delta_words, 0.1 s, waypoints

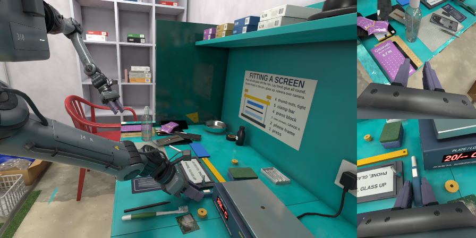R 76 415 506, 74 64 19, 24 0 -97, 24. L -319 300 1013, 61 68 -41, -56 0 -83, 32. Base. Camera 1185, 1 31 95, 100 -4 0

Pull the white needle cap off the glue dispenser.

R right 1 tipaway 0 close 24 L down 1 tipaway 0 B500500500
